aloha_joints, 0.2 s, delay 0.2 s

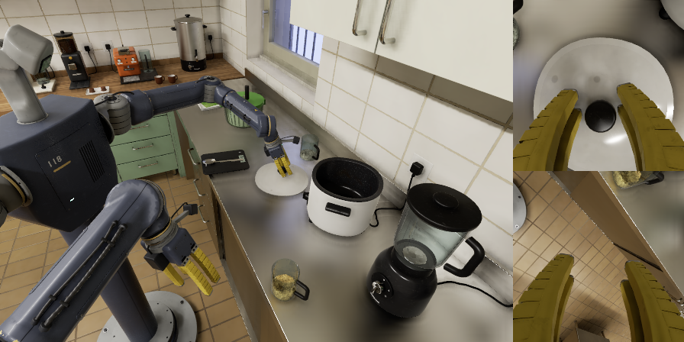R joints 89 43 -75 125 -143 120 139, 538 -179 232, 34 4 -94, 93 -18 33, 63. L joints 78 69 -89 102 85 -78 -101, 614 514 56, 39 13 -91, 30 -95 -1, 49. Camera 759 -474 802, -22 76 -61, 96 28 0
[1.354, 1.212, -1.556, 1.783, 1.485, -1.368, -1.765, 0.44, 1.554, 0.747, -1.301, 2.188, -2.487, 2.099, 2.424, 0.57]

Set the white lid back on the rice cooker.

[1.354, 1.212, -1.556, 1.782, 1.486, -1.367, -1.766, 0.28, 1.554, 0.747, -1.301, 2.188, -2.487, 2.099, 2.424, 0.57]
